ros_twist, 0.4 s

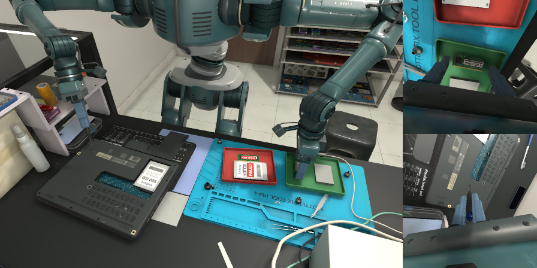R 416 -197 170, 32 26 -91, 73 55 41, 10. L 258 410 40, 2 1 -100, -100 -9 -2, 78. Base. Camera 824 327 625, -69 -28 -67, -35 94 -3

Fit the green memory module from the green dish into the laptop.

right_twist: {linear: {x: 0.000, y: 0.000, z: 0.000}, angular: {x: 0.00, y: 0.00, z: 0.00}}
right_gripper: {position: 0.000}
left_twist: {linear: {x: 0.000, y: -0.001, z: -0.023}, angular: {x: 0.00, y: 0.00, z: 0.00}}
left_gripper: {position: 0.078}
cmd_vel: {linear: {x: 0.000, y: 0.000}, angular: {z: 0.000}}
